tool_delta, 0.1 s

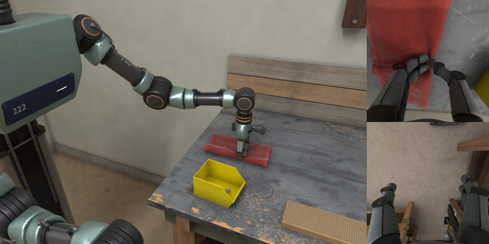R -130 649 308, 0 100 0, 45 0 89, 126, tips 0 -75 146, 12 74 147, -12 74 147. L 198 672 904, 1 100 0, -39 0 -92, 0, tips 0 10 147, 12 -7 148, -12 -7 149. Camera 1478, -2 50 87, 100 4 0

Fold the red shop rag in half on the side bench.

R500500500500500500500 L500501501500500500501t500485493i500512495m500512494
